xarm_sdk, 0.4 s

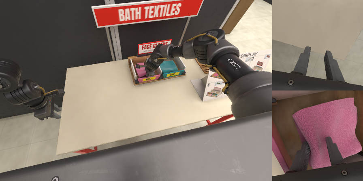R 674 -215 46, 44 1 -90, 90 3 44, 34. L 400 328 172, 0 0 -100, -99 -11 0, 30. Base. Head -12 58. Camera 118 -14 721, 52 -11 -85, -21 -98 0
right.set_servo_cartesian([674.5, -214.9, 45.5, 153.9, 0.1, 91.9])
right.set_gripper_position(266)
left.set_servo_cartesian([400.5, 328.0, 171.9, 179.8, 0.3, -83.8])
left.set_gripper_position(228)
base.move(0.0, 0.0, 0.0)
head.move(-11.9, 58.1)

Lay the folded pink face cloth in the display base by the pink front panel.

right.set_servo_cartesian([666.7, -215.4, 96.0, 153.9, 0.1, 91.9])
base.move(-0.1, 0.0, 0.0)
